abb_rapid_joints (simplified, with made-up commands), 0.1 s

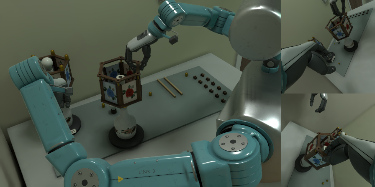R joints 94 38 -66 113 69 -81 39, 505 -86 351, 7 2 -100, 83 55 7, 7, tips 15 35 124, 24 58 125, 7 57 126. L joints 84 36 -40 76 84 -93 -26, 579 220 354, 0 0 -100, -50 87 0, 34, tips 15 -22 124, 24 -71 125, 7 -71 125. Torso joints 297. Base. Camera 2 682 927, 43 -67 -60, -86 -51 -5
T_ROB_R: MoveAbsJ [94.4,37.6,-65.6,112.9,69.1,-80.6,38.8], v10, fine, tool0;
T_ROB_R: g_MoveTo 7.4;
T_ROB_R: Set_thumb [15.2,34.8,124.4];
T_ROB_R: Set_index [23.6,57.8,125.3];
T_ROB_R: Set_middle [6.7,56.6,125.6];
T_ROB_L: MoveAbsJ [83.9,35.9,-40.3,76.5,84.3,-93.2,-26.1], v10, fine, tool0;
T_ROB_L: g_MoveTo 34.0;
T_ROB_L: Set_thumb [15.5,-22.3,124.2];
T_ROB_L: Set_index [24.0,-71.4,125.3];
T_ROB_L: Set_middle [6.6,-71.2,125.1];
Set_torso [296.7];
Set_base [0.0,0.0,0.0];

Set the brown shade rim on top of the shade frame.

T_ROB_R: MoveAbsJ [93.3,37.9,-66.0,113.6,67.9,-79.8,39.2], v50, fine, tool0;
T_ROB_R: g_MoveTo 0.0;
T_ROB_R: Set_thumb [15.4,46.3,121.0];
T_ROB_R: Set_index [22.9,53.9,123.3];
T_ROB_R: Set_middle [6.0,49.1,122.3];
T_ROB_L: g_MoveTo 33.9;
T_ROB_L: Set_thumb [15.6,-22.1,124.3];
T_ROB_L: Set_index [24.0,-70.8,125.3];
Set_base [0.0,-0.1,0.0];
